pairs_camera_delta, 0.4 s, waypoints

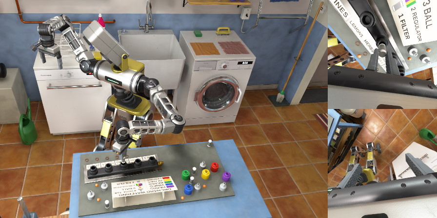R -635 -257 1602, -8 76 65, -90 -34 29, 110. L -215 247 1483, -8 76 65, -48 54 -69, 18. Base. Camera 1316, 8 -76 -65

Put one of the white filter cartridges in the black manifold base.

L: position x=-1 y=+14 z=+13 rotation rx=+0.0 ry=+0.0 rz=+0.0 grip=-6 | base forward=+0 left=+0 turn_left=+0.0
